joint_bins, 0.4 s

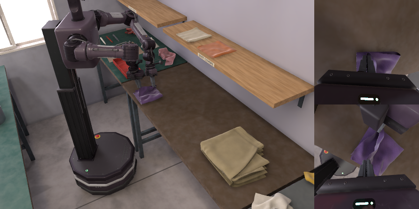R joints 87 3 -113 103 -68 -18 120, 357 47 75, 16 3 -99, 93 -35 14, 1. L joints 71 47 -102 101 -49 -12 -14, 446 124 29, 10 -29 -95, 46 -83 31, 2. Torso joints 767. Base. Camera 646 -1655 1176, -8 80 -59, 100 5 -7

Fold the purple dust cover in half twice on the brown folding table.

120 94 114 119 112 105 147 0 128 128 128 128 128 128 128 0 128 128 128 128
